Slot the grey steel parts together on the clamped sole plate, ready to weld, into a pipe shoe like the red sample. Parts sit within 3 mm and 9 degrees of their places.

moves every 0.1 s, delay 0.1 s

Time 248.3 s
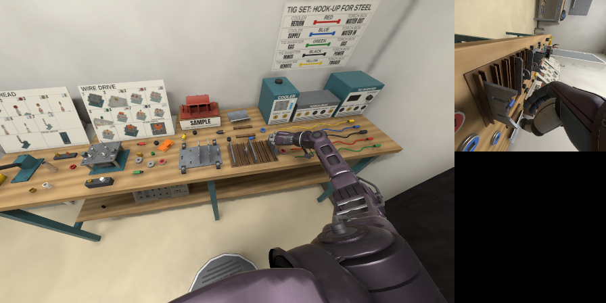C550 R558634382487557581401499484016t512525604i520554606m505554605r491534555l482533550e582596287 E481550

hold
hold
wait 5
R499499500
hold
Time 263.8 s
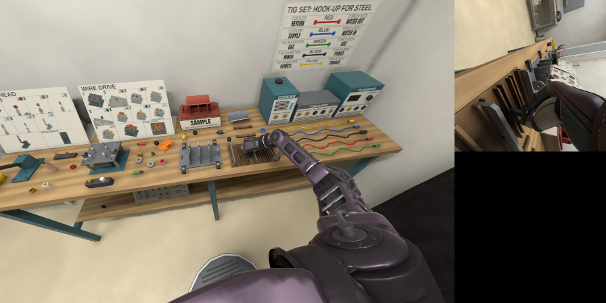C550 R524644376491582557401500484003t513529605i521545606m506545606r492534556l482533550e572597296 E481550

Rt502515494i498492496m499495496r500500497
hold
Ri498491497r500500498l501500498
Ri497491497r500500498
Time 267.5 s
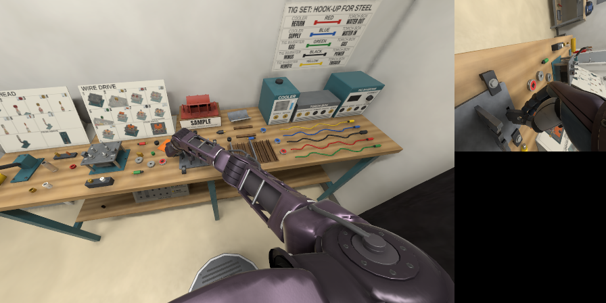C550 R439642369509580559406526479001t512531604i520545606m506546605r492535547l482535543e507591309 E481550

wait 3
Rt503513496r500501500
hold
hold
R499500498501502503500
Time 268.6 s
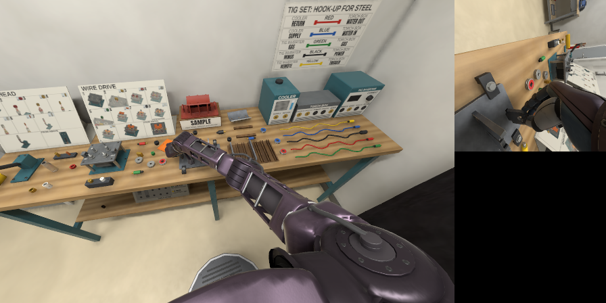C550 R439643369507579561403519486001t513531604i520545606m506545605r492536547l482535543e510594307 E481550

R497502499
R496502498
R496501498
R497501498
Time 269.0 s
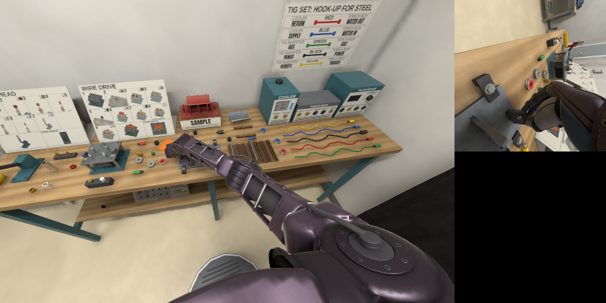C550 R438644369506579561402518487001t513531604i520545606m506545605r492536547l482535543e509595307 E481550

R497501498
R498501498500500503500
R502500499499500508500
R506500500498500511500
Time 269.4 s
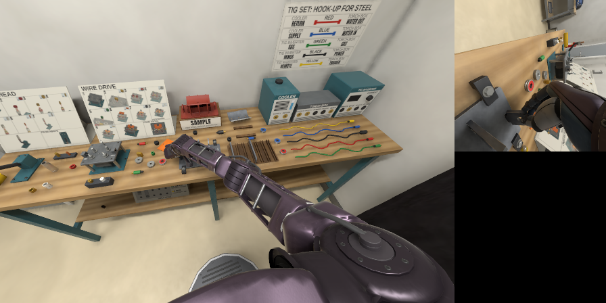C550 R437645368505579561402516487001t512531604i520544606m506546605r492536547l482535543e508595306 E481550

R508500500498500512500
R507501500498500511500
R506501500499500510500
R505501500499500508500
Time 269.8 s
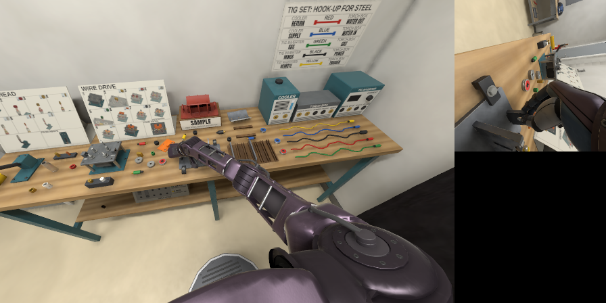C550 R439645369492581559401500486001t512531604i520544606m506546605r492536547l482535543e515599306 E481550

R503501499499500505500
hold
hold
R500500499
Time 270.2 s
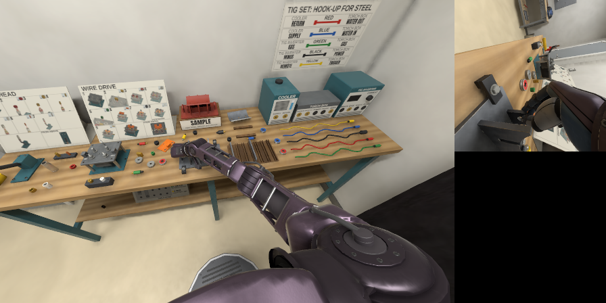C550 R440646369485580558401491487001t512531604i520544606m506546605r492536547l482535543e518601305 E481550

hold
Rt503510497i499494498m499495498
Rt501503499i500498499m500498499
Rt500499500i500501500m500501500
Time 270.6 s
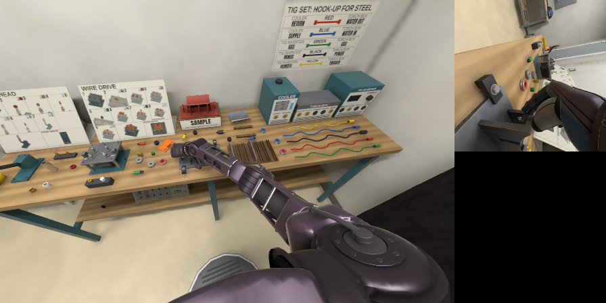C550 R440646369485580558401491487001t512531604i520545606m506546605r492536547l482535543e518601305 E481550

Rt500497500i500503500m500503500
Rt500495500i500505500m500505500
Rt500493500i500510500m500507500r500500503l500499503
Rt500497500i499507500r500499503
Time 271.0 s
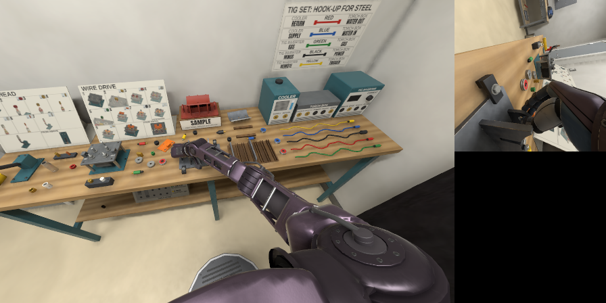C550 R441646369485580558401492487008t512528604i520548606m506549605r492536547l482535543e518601305 E481550

Rr500498506l500498505
Rt501501500i500500499m499500500l500499503
Rr500500503l500500502
R499497499r500500502l501500501
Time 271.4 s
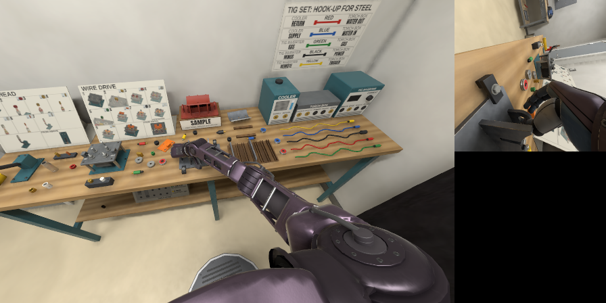C550 R441646369485580558401492487017t512525604i520554606m506554605r492534553l482533547e518601305 E481550

R500490499r500500502l501500501
R501482499l500500501
R506472499499500500500l500500501
R514466500497500499500l500500501
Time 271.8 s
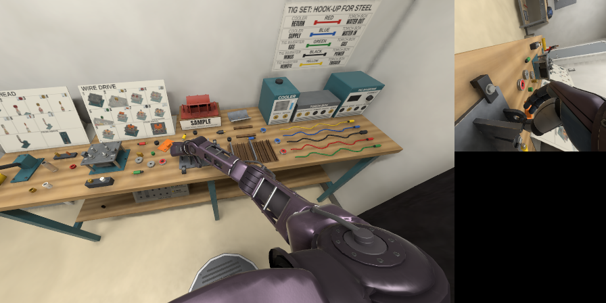C550 R441642369485580558401492487016t513525604i520554605m505553605r492534555l482533549e520600306 E481550

R530475501494499498500
R544488501491499497500
R552496501489499496500
R554498501488499496500
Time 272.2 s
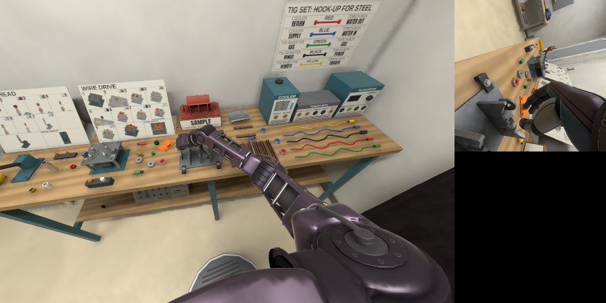C550 R453632369487585551401493487016t513525604i520554605m505553605r492534555l482533550e531598309 E481550

R553499501488499496500
R553500501488499496500
R553500502489499496500
R554500502489499496500
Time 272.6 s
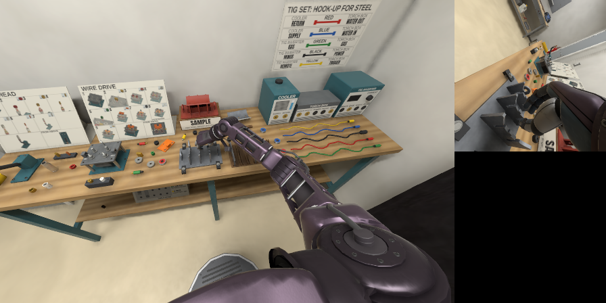C550 R475632369491593536401496486016t513525604i520554605m505553605r492534555l482533550e545596310 E481550

R554501502488499496500
R551503501488499496500e522485503
R543509501491499497500e518485503
R533516500493500497500e511490502
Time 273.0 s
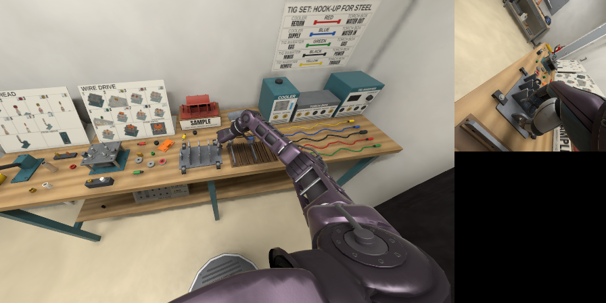C550 R498632370496598520401499485016t513525604i520554605m505553605r492534555l482533550e556591310 E481550

R517519500496500498500e503495502
R505517499
R500510499
hold
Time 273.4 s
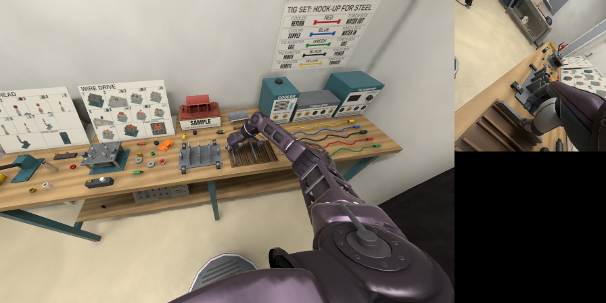C550 R507640370498599514401500485016t513525604i520554605m505553605r492534555l482533550e558588311 E481550

hold
hold
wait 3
R497507500
R496516501
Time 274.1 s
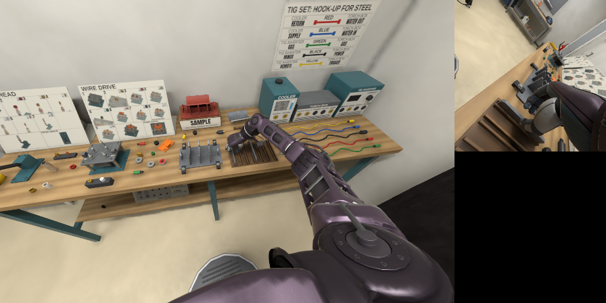C550 R507641370498599514401500485016t513525604i520554605m505553605r492534555l482533550e558589311 E481550

R497519500499500500500
R498517499
R499510499
hold
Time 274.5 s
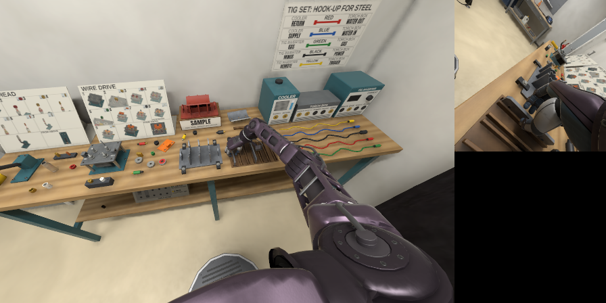C550 R506648370498599513401500485016t513525604i520554605m505553605r492534555l482533550e553591311 E481550

hold
R500499499
Rt500505500i500496500m500495500
hold
Rt500505500i500496500m500495500
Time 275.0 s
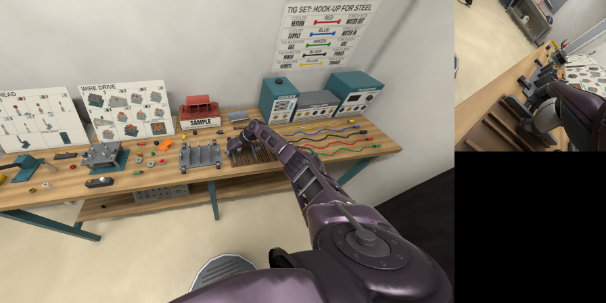C550 R506649370498599513401500485014t513526604i520553605m505552606r492534555l482533550e553591311 E481550

Rt500504500i500496500m500494500
Rt500504500i500496500m500495500
Ri500496500m500499499
Rt500500499i500495500
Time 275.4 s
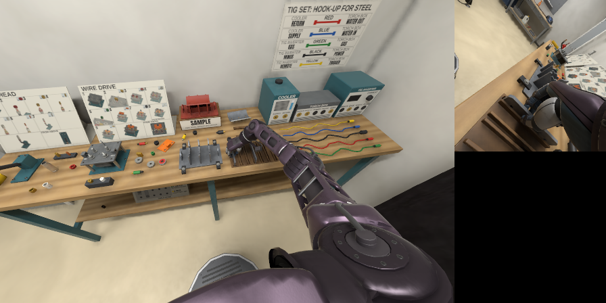C550 R506649370498599513401500485004t513530605i520548605m505547606r492534555l482533550e553591311 E481550

Rt500509497i499497499m500494497
Rt503526488i497489495m499486493r500500498l500500499
Rt506539476i495482490m498480488l501500498
Rt507541471i495480488m498478486r500500497
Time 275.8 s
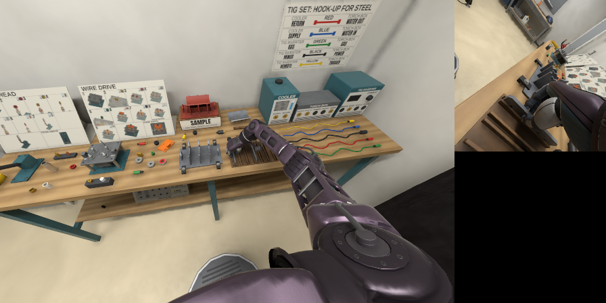C550 R506649370498599513401500485001t513532604i520546605m506545605r492534555l482533549e553591311 E481550

Rl501500498
Rt507540472r500500498l500500498
Rr500500498l500500498
Rr500500498l500500498
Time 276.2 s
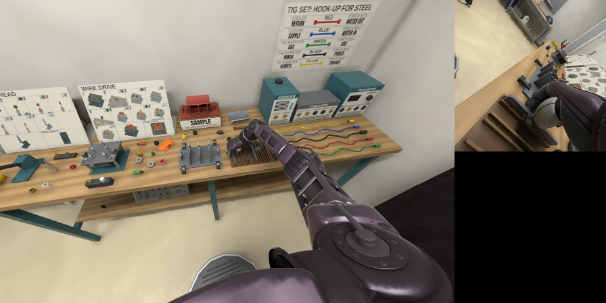C550 R506649370498599513401500485000t513534604i520546605m505546605r492534552l482533547e553591311 E481550

R500498499
R500491499r500500498l500501498
R500482499
R499470499
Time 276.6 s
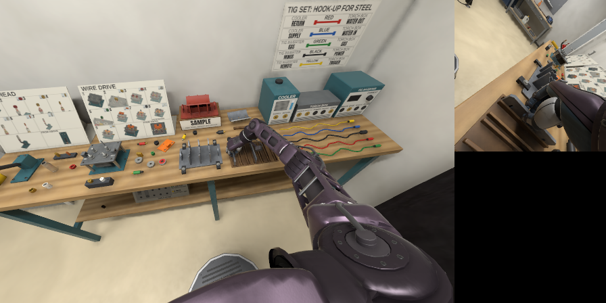C550 R506647370498599513401500485000t512534604i520546605m505546606r492534549l482534544e554591311 E481550

R498460499501502500500r500501499l500501499
R492456500501507500500
R485460501501513500500
R476474503501521500500m498478485r500501499
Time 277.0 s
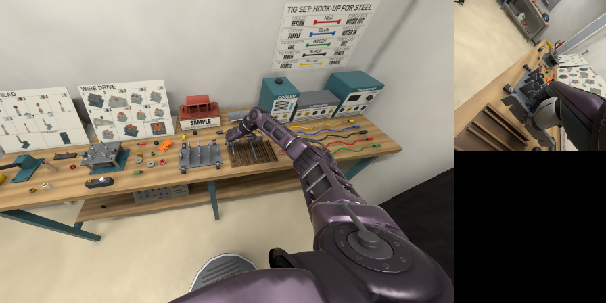C550 R504631371499599514400500492000t513533604i520546605m505545606r492535548l482535543e559587312 E481550

R470490504501526500500
R467497504502528501500
R467499504503528501500
R467499504502528501500e481505503
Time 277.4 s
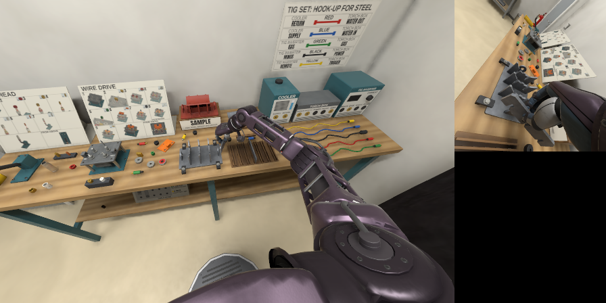C550 R492627373505599515404500529000t513533604i520546605m506545606r492535547l482535543e557587312 E481550

R468499505502528500500
R468498505503529500500
R467499505503529500500
R467499505502529500500
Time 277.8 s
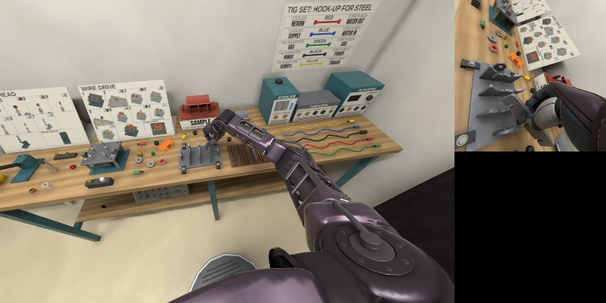C550 R479627376510598515424498565000t513533604i520546605m506545606r492535547l482535543e547589314 E481550

R467499505502529500500
R468499504503529500500
R469500504503528499500
R471504504502526499500
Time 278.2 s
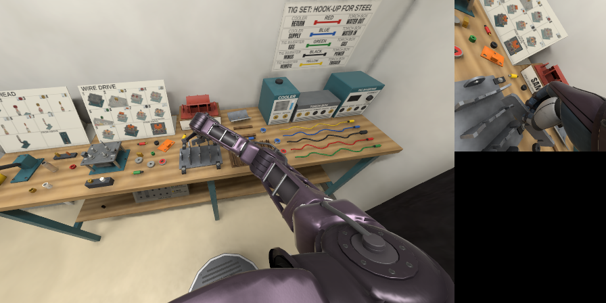C550 R466627379515598512458496591000t513533604i520546605m506545606r492535547l482535543e528591314 E481550

R474508503501522499500
R484512501501515499500
R492514499501507499500
R498509499501502500500
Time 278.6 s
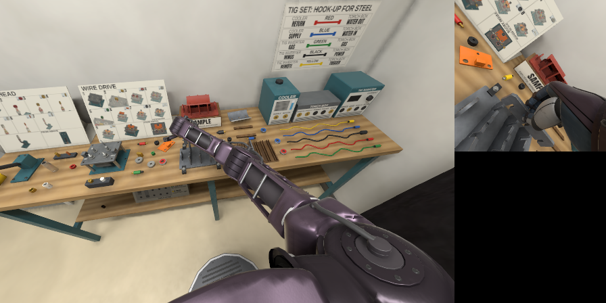C550 R458631381519598508484495599000t513533604i520546605m506545606r492535547l482535543e508586312 E481550

hold
hold
hold
hold
hold
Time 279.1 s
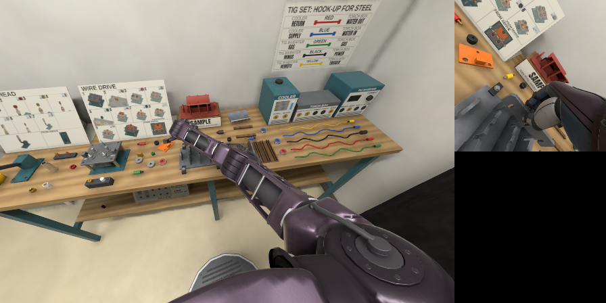C550 R457633381518598509484494599000t513533604i520546605m506545606r492535547l482535543e506587311 E481550

hold
R500500498500500499500
R499502498500499498500
R498504497501499497500
R499504497501498497500t506539473r499501499
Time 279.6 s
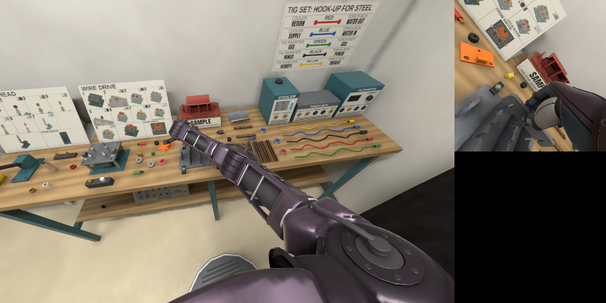C550 R457634381520598509484495598000t513533604i520546605m506545606r492535547l482535543e506586311 E481550

R499504497
R500505498500499499500
R500505498500500499500e497497501
R499505499e498496501
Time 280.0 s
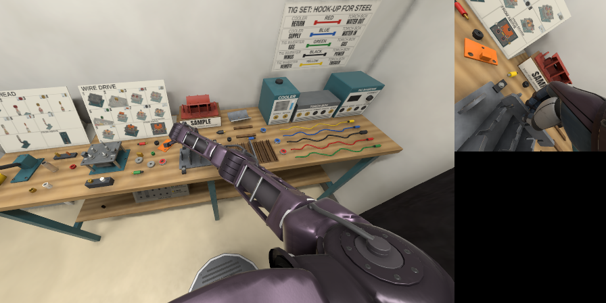C550 R457637380522597509482495598000t513533604i520546605m506545606r491536547l482535543e505587310 E481550

R499504499e498497501
R499504498e498499500
R500504498e498498500
R500504498e498498500
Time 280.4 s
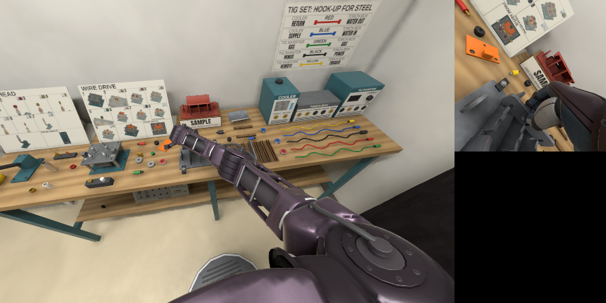C550 R457639380522597509482495598000t513533604i520546605m506545606r491536547l482535543e504586310 E481550

R499504499e498498500
R499502499e497498501
R499501500e497496501
R499500501
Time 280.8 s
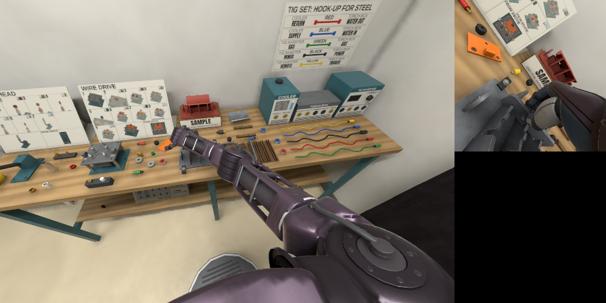C550 R457641380522597509482495598000t513533604i520546605m506545606r491536547l482535543e503585310 E481550

R499500500
R500501499
R500502499
R501502498e501497502
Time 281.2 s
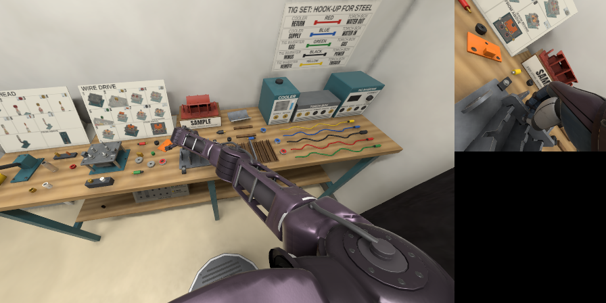C550 R457642381522597509482495598000t513533604i520546605m506545606r491536547l482535543e502584310 E481550

R500503497e500497502
R500503498e498498500
R499504498e495498498
R500504498e495499499
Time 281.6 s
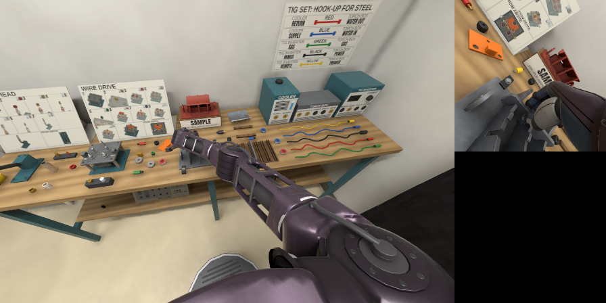C550 R457644380522597509482495598000t513533604i520546605m506545606r491536547l482535543e502584310 E481550

R500504499e495499498
R499505499e494499497
R499504498e494499497
R500504498e494499497
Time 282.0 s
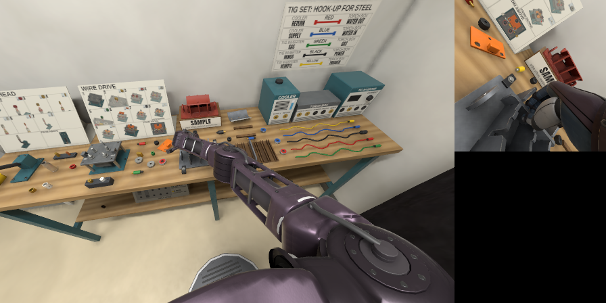C550 R457646381522597509482495598000t513533604i520546605m506545606r491536547l482535543e500583310 E481550

R500504498e493499496
R500504499e492499495
R500502498e494501498
Re497500500
